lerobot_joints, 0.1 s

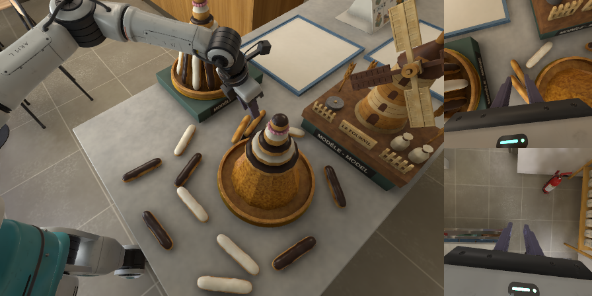R joints 140 43 -122 81 -72 101 88, 503 -364 315, 13 -22 -97, -87 -50 0, 32. L joints 107 54 -117 75 -92 68 52, 603 459 81, 29 17 -94, 51 -86 0, 35. Torso joints 375. Base. Camera 514 -5 608, -1 54 -84, 100 -5 -5
{"right_j1.pos": 140.3, "right_j2.pos": 43.3, "right_j3.pos": -122.2, "right_j4.pos": 80.9, "right_j5.pos": -72.1, "right_j6.pos": 100.9, "right_j7.pos": 87.8, "right_grip.pos": 25, "left_j1.pos": 107.3, "left_j2.pos": 54.5, "left_j3.pos": -116.9, "left_j4.pos": 74.7, "left_j5.pos": -92.2, "left_j6.pos": 67.6, "left_j7.pos": 51.5, "left_grip.pos": 28, "t1.pos": 375.4, "forward.pos": 0.0, "left.pos": 0.0, "turn_left.pos": 0.0}

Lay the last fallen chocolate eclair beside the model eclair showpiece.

{"right_j1.pos": 140.3, "right_j2.pos": 43.2, "right_j3.pos": -122.2, "right_j4.pos": 80.8, "right_j5.pos": -72.0, "right_j6.pos": 100.9, "right_j7.pos": 87.8, "right_grip.pos": 25, "left_j1.pos": 104.4, "left_j2.pos": 47.8, "left_j3.pos": -117.1, "left_j4.pos": 65.4, "left_j5.pos": -93.4, "left_j6.pos": 68.9, "left_j7.pos": 64.1, "left_grip.pos": 28, "t1.pos": 375.4, "forward.pos": 0.0, "left.pos": 0.0, "turn_left.pos": 0.0}
